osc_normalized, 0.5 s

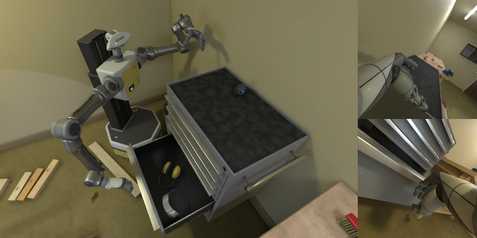R 378 -662 512, 44 5 -90, 85 30 43, 23, tips 15 31 134, 25 69 135, 6 71 135, -12 72 132. L 563 83 1142, 0 -91 -40, -99 4 -10, 104, tips 9 10 133, 25 -112 135, 7 -113 135, -11 -113 131. Camera 825 -960 1660, -21 63 -75, 95 32 0

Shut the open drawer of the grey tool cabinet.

[0.016, 0.016, -0.013, 0.000, 0.000, 0.000, 0.52, 0.003, 0.011, 0.000, 0.000, 0.000, 0.000, 0.000, 0.000, 0.000, 0.000, 0.000, 0.000, 0.000, 0.001, 0.000, 0.000, 0.000, 0.000, -1.00, 0.000, 0.000, 0.000, 0.000, 0.000, 0.000, 0.000, 0.000, 0.000, 0.000, 0.000, 0.000]
